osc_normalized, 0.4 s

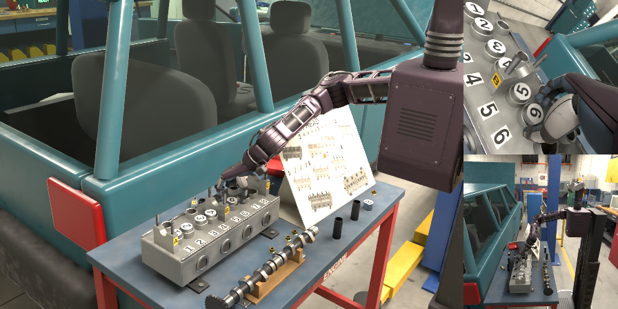R 498 70 929, 0 1 -100, 91 42 1, 43, tips 13 11 104, 20 67 105, 5 67 106, -8 34 52, -18 34 48. Base. Camera -193 918 1559, 58 -70 -41, -77 -64 2

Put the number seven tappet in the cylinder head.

[-0.015, 0.000, 0.129, 0.000, 0.000, 0.000, -0.04, 0.000, 0.000, 0.000, 0.000, 0.000, 0.000, 0.000, 0.000, 0.000, -0.002, 0.001, 0.015, 0.003, -0.004, 0.012, 0.000, 0.000, 0.000]
